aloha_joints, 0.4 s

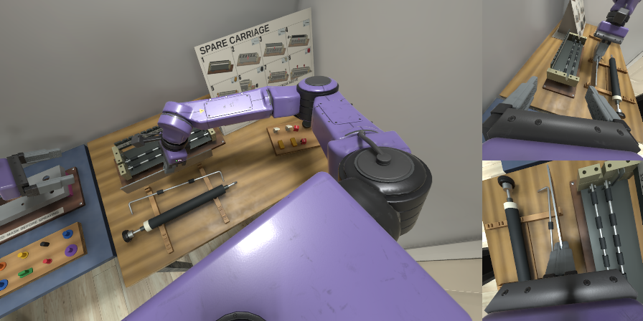R joints 63 37 99 105 52 77 -39, 464 -22 893, 6 39 -92, 99 -15 0, 2. L joints 111 28 13 68 61 -80 75, 594 210 972, 5 -87 -50, -100 -6 0, 94. Torso joints 803. Base. Head -36 63. Camera 102 -37 1499, 37 -27 -89, -59 -81 0
[1.941, 0.495, 0.234, 1.182, 1.058, -1.393, 1.307, 1.00, 1.093, 0.649, 1.728, 1.830, 0.907, 1.347, -0.674, 0.02, 0.803, 0.000, 0.000, 0.000, -0.628, 1.096]

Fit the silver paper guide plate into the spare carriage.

[1.940, 0.494, 0.235, 1.180, 1.059, -1.394, 1.308, 1.00, 1.259, 0.638, 1.766, 1.709, 1.052, 1.486, -0.853, 0.00, 0.803, 0.000, 0.000, 0.000, -0.628, 1.096]
